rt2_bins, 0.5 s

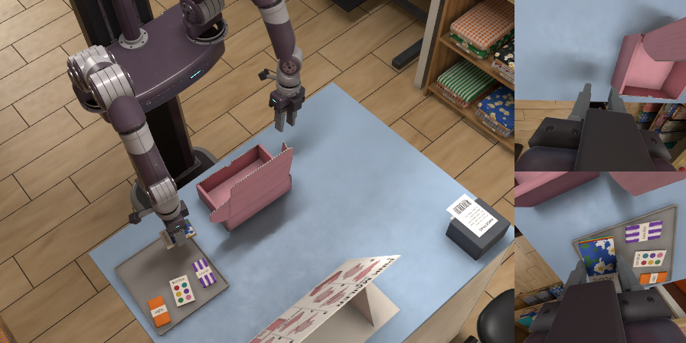R 474 -255 94, 0 -1 -100, 98 -19 0, 55. L 418 188 137, 9 -21 -97, -1 -98 21, 34. Base. Camera 1298 -513 1584, -46 31 -83, 63 77 -7

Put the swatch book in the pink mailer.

0 115 164 138 128 127 26 134 128 128 128 128 128 128 163 128 128 128
